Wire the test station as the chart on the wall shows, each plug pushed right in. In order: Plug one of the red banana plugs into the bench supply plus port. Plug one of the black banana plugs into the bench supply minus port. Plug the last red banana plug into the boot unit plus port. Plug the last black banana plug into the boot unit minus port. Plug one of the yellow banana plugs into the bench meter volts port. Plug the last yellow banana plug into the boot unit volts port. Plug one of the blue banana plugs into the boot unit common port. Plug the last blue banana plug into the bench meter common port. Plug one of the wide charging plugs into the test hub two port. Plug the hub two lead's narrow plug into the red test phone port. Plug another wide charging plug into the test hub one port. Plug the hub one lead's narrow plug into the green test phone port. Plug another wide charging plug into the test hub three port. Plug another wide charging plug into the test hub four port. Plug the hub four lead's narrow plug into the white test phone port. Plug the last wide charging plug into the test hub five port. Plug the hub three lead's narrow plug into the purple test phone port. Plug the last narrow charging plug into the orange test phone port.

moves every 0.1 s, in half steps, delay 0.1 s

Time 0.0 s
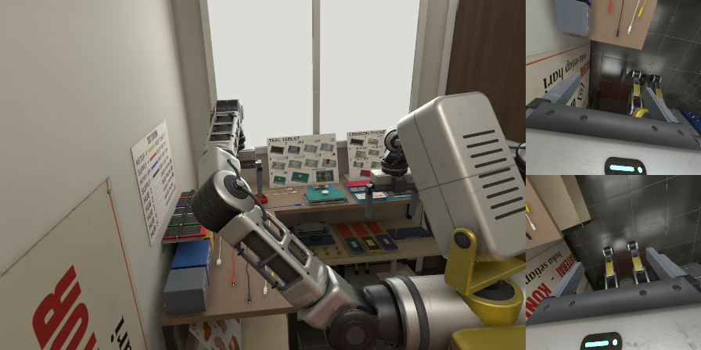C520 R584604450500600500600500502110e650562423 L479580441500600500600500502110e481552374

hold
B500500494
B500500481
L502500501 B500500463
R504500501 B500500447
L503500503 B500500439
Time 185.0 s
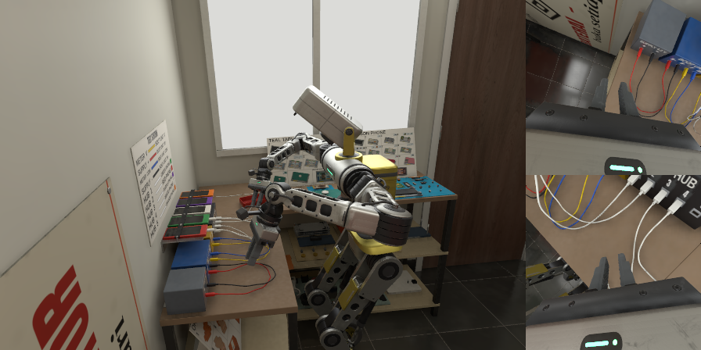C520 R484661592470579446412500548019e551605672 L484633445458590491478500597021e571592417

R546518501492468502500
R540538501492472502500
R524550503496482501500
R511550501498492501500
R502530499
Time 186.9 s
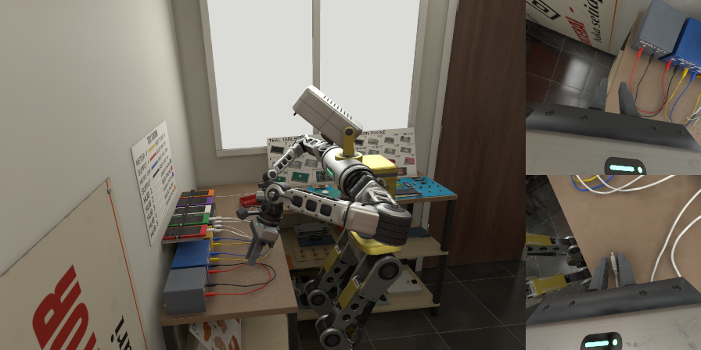C520 R495678592485575436403500523019e552608672 L484633445458590491478500597021e571592417

hold
R500500500500500500481
hold
hold
hold
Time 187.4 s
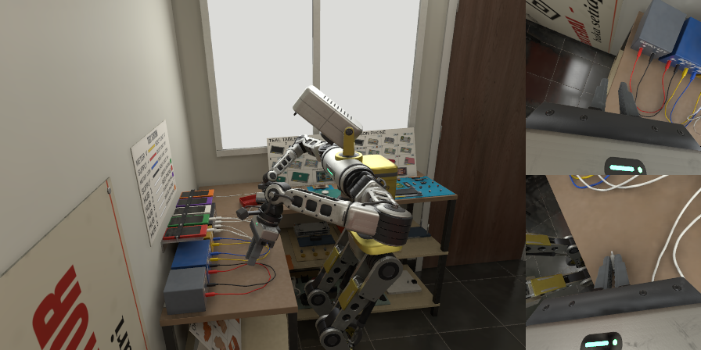C520 R494679592485575436403500523007e551608672 L484633445458590491478500597021e571592417

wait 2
R500476500
R498452499
R491440492497508490500
R483442484494514481500
R477456478493520475500e471490494
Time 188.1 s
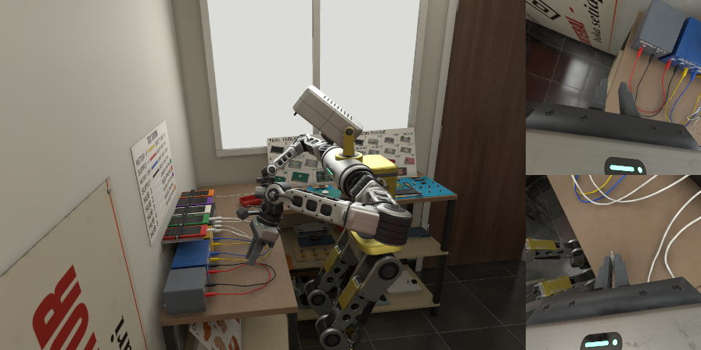C520 R493669592486575435404505527007e553607673 L484633445458590491478500597021e571592417

R474474476492522473500e464490492
R474482476490522474500
R472484477488524474500
R474482476486524475500
R474482476484524475500
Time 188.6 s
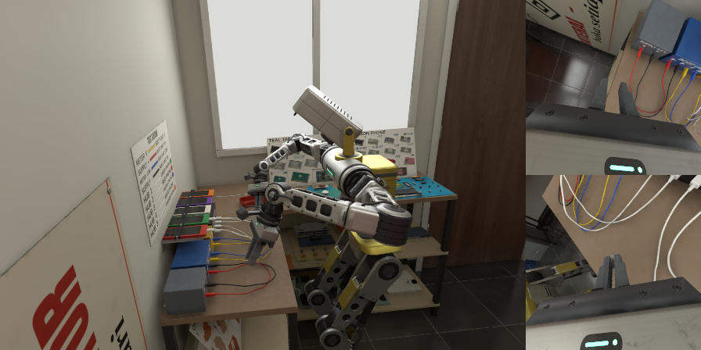C520 R486662585490572431415530544007e544605670 L484633445458590491478500597021e571593417

R474482476485522477500
R474484476485522477500
R475484478483524478500
R473484479481524478500
R475482478479522479500
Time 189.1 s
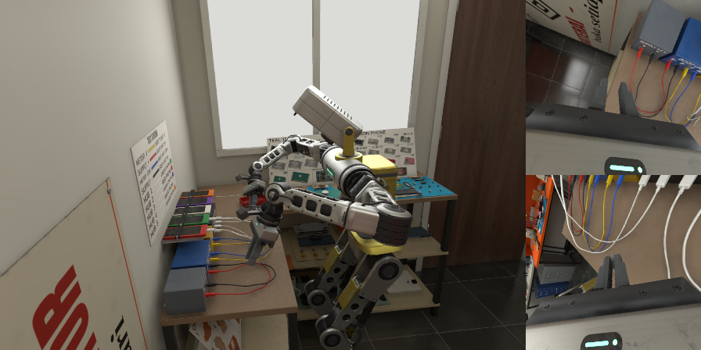C520 R480658579489563423436554554007e539606667 L484633445458590491478500597021e571592417

R475482478480524481500
R475484478480524481500
R475484478478522481500
R475484478478522481500
R475482478477524484500
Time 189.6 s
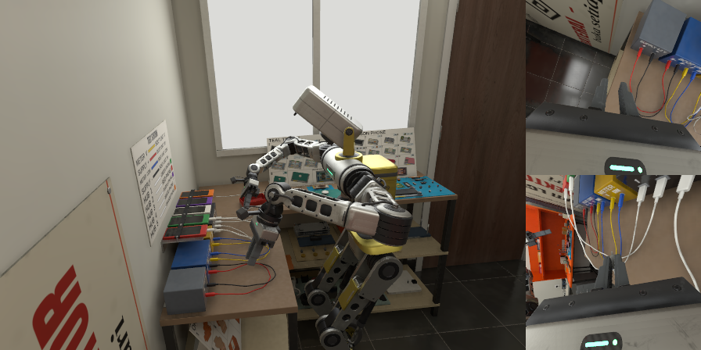C520 R473653573483550415459575552007e535608666 L484633445458590491478500597021e571592417

R477484478477524484500
R477484478475524486500
R477484478475524486500e499526496
R477482478474522489500e501534496
R477482478474522489500e500538494
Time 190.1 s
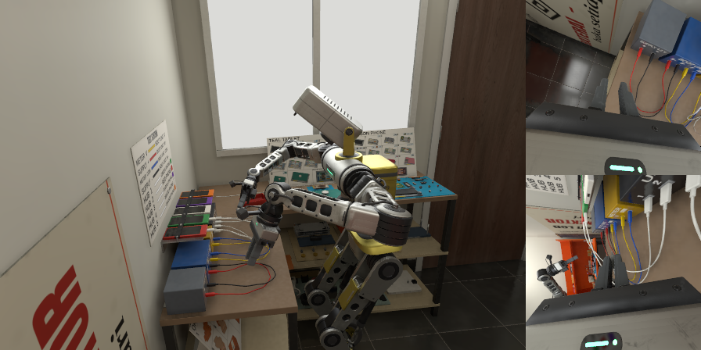C520 R466649567470534411481590540007e534612664 L484633445458590491478500597021e571592417

R479484477474524489500e502544491
R479484477472524491500
R477484478471524494500
R474484476471522494500
R472484477474522495500
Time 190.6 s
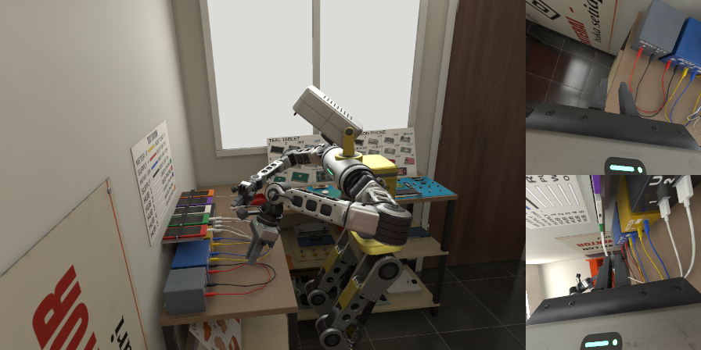C520 R460644561453514413496598518007e534624662 L484633445458590491478500597021e571592417

R456488479476522497500
R442492480478518496500
R439496484485512498500e481550456
R450500492e482530466
R472502498
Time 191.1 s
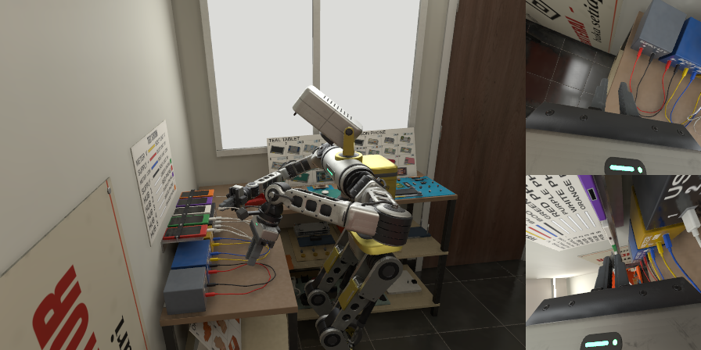C520 R447642556440500420500600500007e531639652 L484633445458590491478500597021e571592417

R489500499
hold
hold
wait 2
R494500502
R488500503
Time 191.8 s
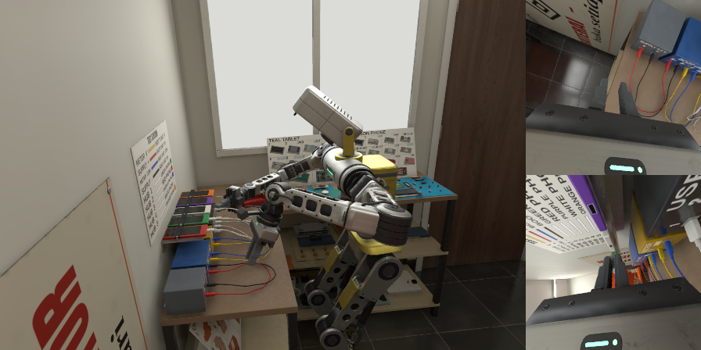C520 R445642556440500420500600500007e529640650 L484633445458590491478500597021e571593417

R486498502
R487500500
R485500498
R483500499
R479498500
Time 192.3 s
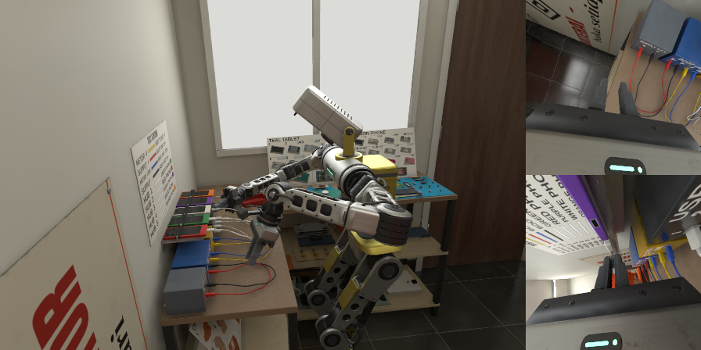C520 R442642556441500419500600501007e528641648 L484633445458590491478500597021e571593417

R475498499
R477498499
hold
R492498500
R500498500
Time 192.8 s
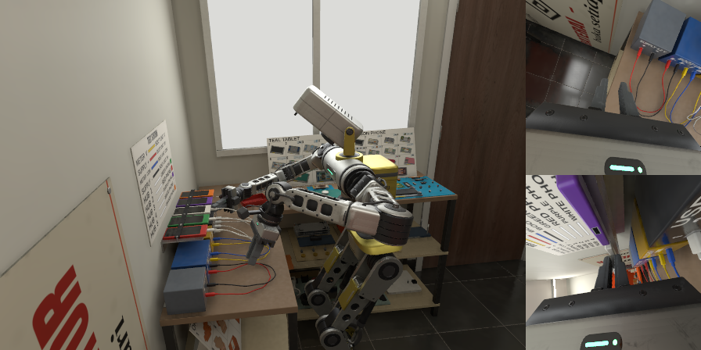C520 R440642556441501419500600501007e527641647 L484632445458590491478500597021e571593417

R502498499
hold
hold
R500498500498500501514
hold
R502500499500500500500
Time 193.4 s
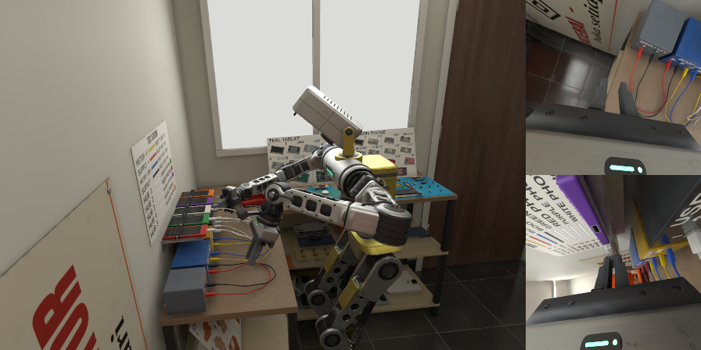C520 R440642556440500420500600500016e527641648 L484633445458590491478500597021e571593417

hold
Re503508497
Re507516494
Re508520491
R500500500e509522489
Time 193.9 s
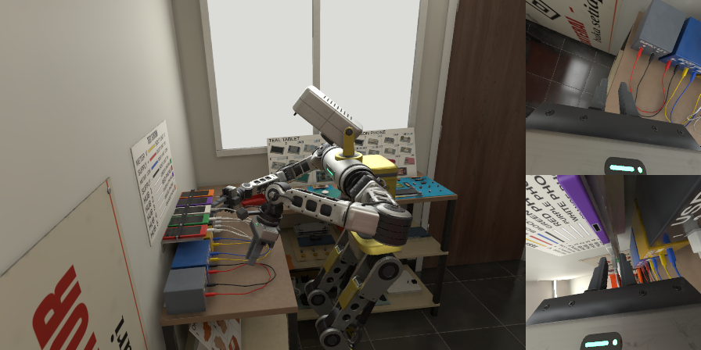C520 R441642556440500420500600500021e528642647 L484633445458590491478500597021e571593417

Re509524487
Re510526485
Re513530480
Re514534475
R508500512502502499500
